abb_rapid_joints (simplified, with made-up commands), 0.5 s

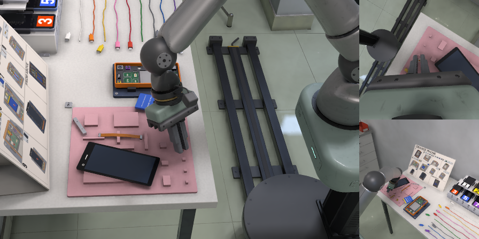R joints 23 39 43 102 -3 57 -109, 494 154 40, -25 34 -91, 81 59 -1, 7. Torso joints 414. Camera 645 897 918, -13 -68 -72, -99 10 8
MoveAbsJ [23.2,38.9,43.3,102.4,-2.8,56.9,-108.8], v10, fine, tool0;
g_MoveTo 7.3;
Set_torso [414.5];

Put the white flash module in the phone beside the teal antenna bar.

MoveAbsJ [31.5,37.3,40.0,98.7,-0.4,62.6,-108.0], v300, fine, tool0;
g_MoveTo 7.8;
